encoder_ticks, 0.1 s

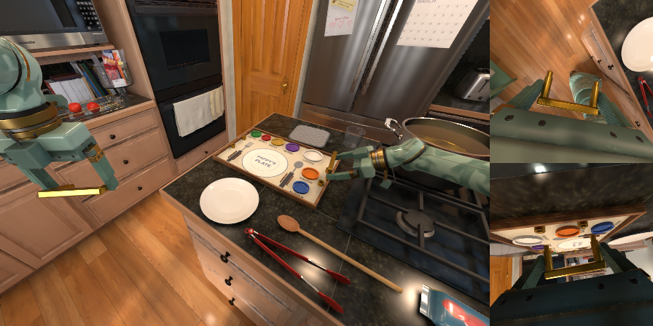R joints 83 60 -95 65 -45 53 -99, 610 -362 85, 49 66 -58, -83 56 -6, 103. L joints 137 58 -118 113 148 -109 84, 412 290 249, -1 0 -100, 0 -100 0, 103. Torso joints 369. Base. Head -4 39. Camera 141 -7 503, 77 -6 -63, -8 -100 0
2987,2727,965,2789,1532,2655,922,103,3607,2705,701,3332,3727,809,3008,103,369,0,0,2048,1997,2492

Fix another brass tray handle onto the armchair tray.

2948,2717,992,2767,1583,2608,944,93,3607,2705,701,3331,3727,809,3008,93,370,0,0,2048,1997,2492
